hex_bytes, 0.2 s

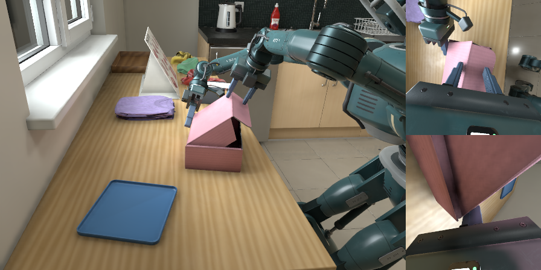R -34 431 979, -22 69 -69, 13 -68 -72, 0. L 121 319 947, -30 89 35, 94 34 -5, 47. Base. Camera 488, 2 43 90, 100 -4 0

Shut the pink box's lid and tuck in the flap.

7FC7FB7FF800800800FFB7F97FE81681B802808941800800800
